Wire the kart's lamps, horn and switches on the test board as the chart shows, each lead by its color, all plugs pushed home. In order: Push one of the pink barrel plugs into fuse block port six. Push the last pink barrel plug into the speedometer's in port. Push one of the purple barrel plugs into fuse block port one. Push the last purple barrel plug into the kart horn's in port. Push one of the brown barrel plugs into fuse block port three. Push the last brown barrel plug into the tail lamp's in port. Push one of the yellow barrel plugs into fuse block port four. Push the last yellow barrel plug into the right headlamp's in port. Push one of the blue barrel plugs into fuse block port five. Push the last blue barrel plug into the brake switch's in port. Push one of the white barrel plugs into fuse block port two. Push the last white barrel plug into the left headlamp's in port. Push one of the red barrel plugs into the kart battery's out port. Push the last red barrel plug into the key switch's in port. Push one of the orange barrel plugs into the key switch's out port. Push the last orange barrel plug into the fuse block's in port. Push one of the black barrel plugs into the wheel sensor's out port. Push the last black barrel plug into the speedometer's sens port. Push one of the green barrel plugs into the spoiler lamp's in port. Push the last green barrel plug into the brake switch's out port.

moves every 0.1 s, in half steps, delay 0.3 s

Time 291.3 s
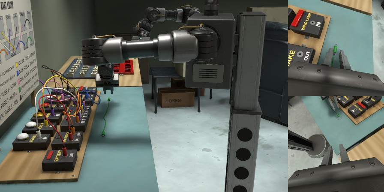C518 R487594723478576439406500533023e566538767 L453624655495577564600500507022e455555550

L497522516500502500500
L498538522
L498544522500502500500
L499542516500502500500
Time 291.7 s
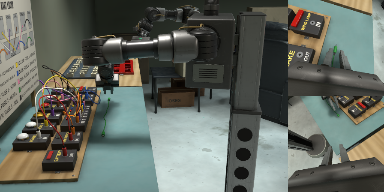C518 R487594723478577439406500533023e566538767 L452626656495577564600500507022e455556552

L498534510
L499518504
hold
hold
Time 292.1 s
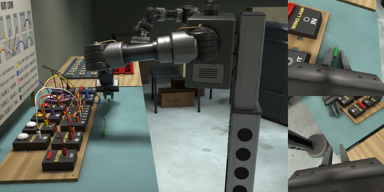C518 R487594723478577439406500533023e566538767 L452634660497577564600500505022e456562555

L500498500500500500477
hold
hold
L500500498
hold
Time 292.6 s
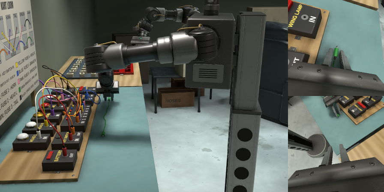C518 R487594723478577439406500533023e566538767 L452635660497577564600500505021e456563556

hold
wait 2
L504488501500502500500
L510472502502504502500
L521446506501508506500e494456497
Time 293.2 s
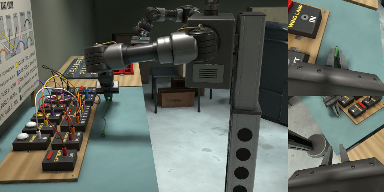C518 R487594723478577439406500533023e566538767 L452635660497577564600500505011e456563556

L533426510500514510500
L547418522502524514500
L560420539503534521500
L572432555503542529500
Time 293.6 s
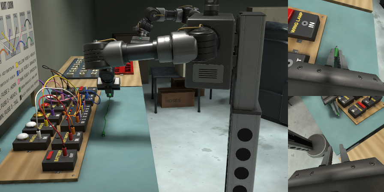C518 R487594723478577439406500533023e566539767 L455626660497576565600504501011e456556556

L579438564502548535500
L582446568504550537500e516446572
L581446570506552537500e522446577
L580446568506550539500e526442573
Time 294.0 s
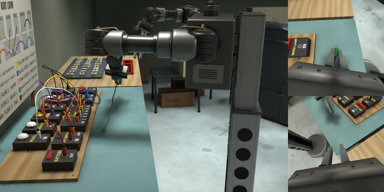C518 R487594723478577439406500533023e566539767 L468612670501575566595521475011e457546564

L580446568505548541500
L580444568507544546500
L578446568507542546500
R500498500 L571448563504540547500
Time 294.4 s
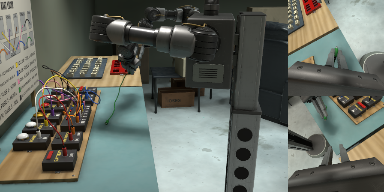C518 R487594723478577439406500533023e566538767 L484602683504573568572545448011e462534579

L554454554504538549500
L515470529503534553500e542442540
L476488500501532553500
L434504471499530557500
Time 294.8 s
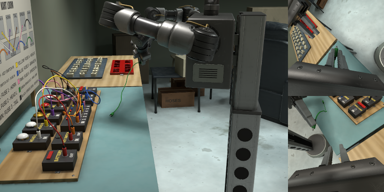C518 R487594723478577439406500533023e566538767 L497593694501572570543563435011e469526590

L407516450495528556500
L392522441492526558500
L392522441488522557500e487482459
L392522441484520558500e493480468
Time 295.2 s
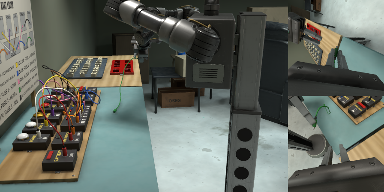C518 R487594723478576439406500533023e566538767 L488592692488569571497571430011e473516591

L392522441480518558500e496480475
L392522441478516557500e499484484
L389524439474516557500e500488488
L390522441471514554500e490506484
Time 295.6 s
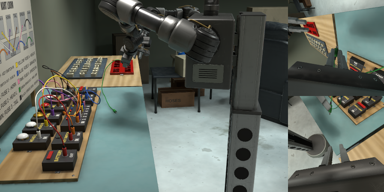C518 R487594723478576439406499533023e566538767 L467596681472568568462557427011e470513584

L394524446467512549500e486520489
L398530465468510543500e482540497
L406536490474508536500e482558509
L422546515482504525500e479582515
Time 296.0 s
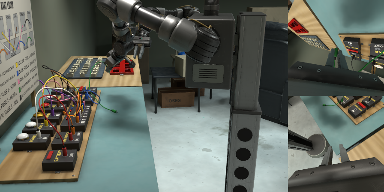C518 R487594723478577439406500533023e566538767 L449600671456566560441529425011e470513582

L438552530487502516500e483590519
L461554530e489580518
L474550522e494564513
L487536514e493552507
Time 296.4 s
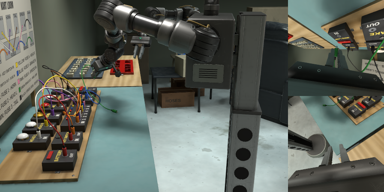C518 R487594723478577439406499533023e566538767 L431608670444564552434503425011e466523582

L494524509e494540501
L497510504e496520499
Le498508500
hold
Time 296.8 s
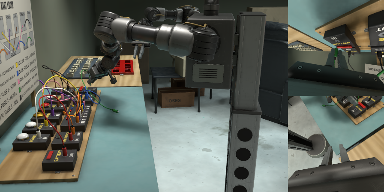C518 R487594723478577439406499533023e566538767 L426617674443564551434500425011e464538585

hold
hold
hold
hold
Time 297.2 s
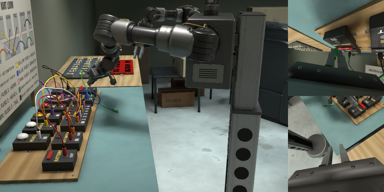C518 R487594723478577439406500533023e566538767 L426617675443564551434501425011e464539585

L502508500498502500500
L502516500
L502520500
L500520500
L500520500
L502522500
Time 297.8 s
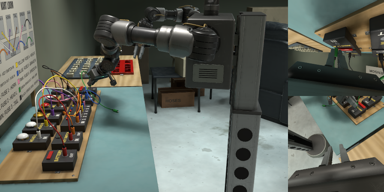C518 R487594723478577439406500533023e566538767 L426620675443565551433500426011e464540585

L502528500
L502530500
L502530500
hold
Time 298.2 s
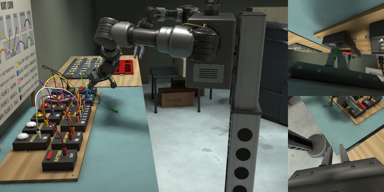C518 R487594723478577439406499533023e566538767 L426622675442563551434500425011e464543586

hold
L502524500
L502526500
hold
hold
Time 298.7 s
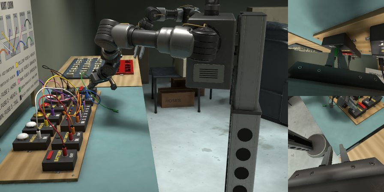C518 R488594723478577439406499533023e566538767 L426623675442562552434500425011e464544586

L502512500
L502502500
L502498500
hold
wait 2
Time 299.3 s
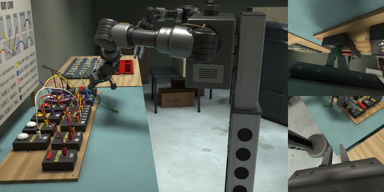C518 R487594723478577439406500533023e566538767 L426623675443564551433500425011e464543586

hold
L502498500500500500510
L502498500500500500508
hold
hold
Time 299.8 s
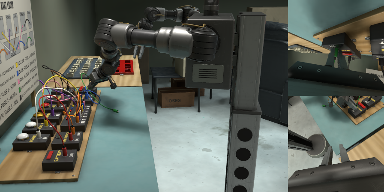C518 R487594723478577439406500533023e566538767 L426623675443565551433500426011e464543586

L503498496
L507492493
L517480483
L529464472500498498500
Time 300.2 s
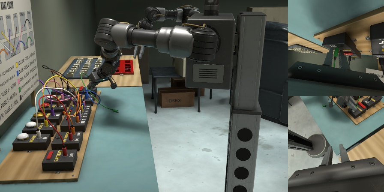C518 R487594723478577439406500533023e566538767 L427623675443565551433500426019e464543586

R499500492500498498500 L543450459505496495504
R497502481502494498500 L555442452510492488500
R491506458502488498500 L558444443518488479500e486452439
R485510433504480501500 L559452441525482470500e484466426
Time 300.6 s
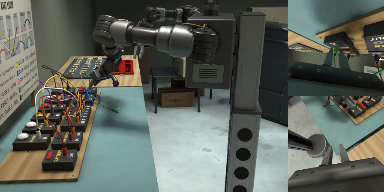C518 R487594723479577439406500533023e566538767 L432617670444565551434502425021e462537581

R479514409504474499500e430478482 L557466437531476463500e481482418
R475516396506470499500 L553480436534474457500
R474516390506466499500 L551486436535472451500
R474516388506466501500 L551490436533470449500
